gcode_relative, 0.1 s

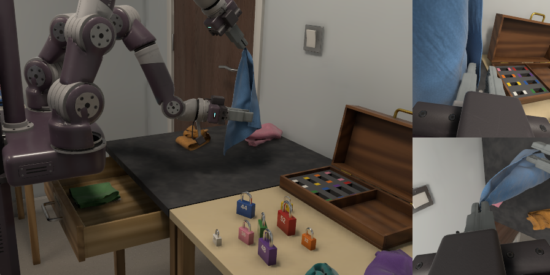R 563 -102 1198, 66 1 -75, -74 -9 -66, 3. L 560 -159 995, 94 -32 -14, -32 -95 4, 18. Base. Camera -171 -1282 1363, 45 84 -31, 89 -46 2

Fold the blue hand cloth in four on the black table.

T1 G91 G1 X0.0 Y0.0 Z0.0 A0.0 B0.0 C0.0 S5.3
T2 G91 G1 X0.5 Y-0.3 Z-5.0 A0.0 B0.0 C0.0 S16.2
